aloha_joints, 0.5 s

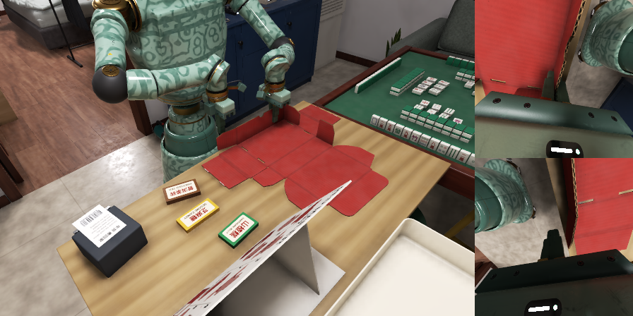R joints 82 35 -95 117 102 -100 27, 397 -117 843, 0 0 -100, 100 -5 0, 0. L joints 50 19 -55 100 96 -136 17, 449 89 811, 0 0 -100, -100 5 0, 3. Torso joints 296. Base. Camera 1080 -636 1442, -58 49 -65, 68 73 -5
[0.867, 0.327, -0.966, 1.740, 1.674, -2.376, 0.302, 0.02, 1.432, 0.611, -1.656, 2.036, 1.778, -1.753, 0.477, 0.00, 0.296, 0.000, 0.000, 0.000]

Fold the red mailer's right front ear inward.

[0.866, 0.328, -0.964, 1.739, 1.675, -2.375, 0.299, 0.00, 1.425, 0.605, -1.602, 1.817, 1.801, -1.724, 0.247, 0.00, 0.296, 0.000, 0.000, 0.000]
